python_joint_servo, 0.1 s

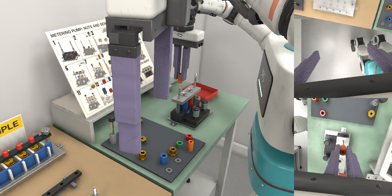R joints 114 54 -90 115 -69 102 -8, 382 -228 192, 0 0 -100, 95 -32 0, 16. L joints 162 54 -121 97 -47 115 -139, 330 320 366, 0 0 -100, 0 -100 0, 128. Torso joints 328. Base. Camera 240 609 549, 27 -84 -47, -95 -31 0
right.servo_j([1.983, 0.941, -1.563, 2.000, -1.204, 1.773, -0.143])
right.gripper.move(0.016)
left.servo_j([2.828, 0.950, -2.119, 1.695, -0.827, 2.010, -2.426])
left.gripper.move(0.128)
torso.move(0.328)
base.move(0.000, 0.000, 0.000)

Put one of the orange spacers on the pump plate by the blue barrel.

right.servo_j([1.972, 0.946, -1.567, 2.010, -1.214, 1.763, -0.141])
right.gripper.move(0.000)
